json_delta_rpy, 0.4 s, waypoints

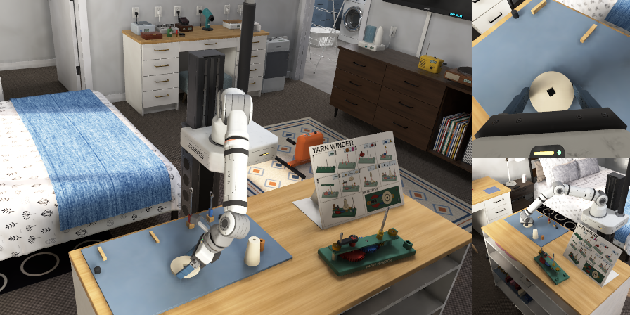R 534 -451 885, -44 -43 -79, -69 72 -1, 89. Base. Camera 1436 -959 1811, -71 52 -47, 56 83 8

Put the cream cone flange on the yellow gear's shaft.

{"arm": {"position": {"x": -0.6, "y": 0.6, "z": 11.6}, "grip": 0.72}, "base": {"forward": -0.1, "left": 0.0, "turn_left": 0.0}}
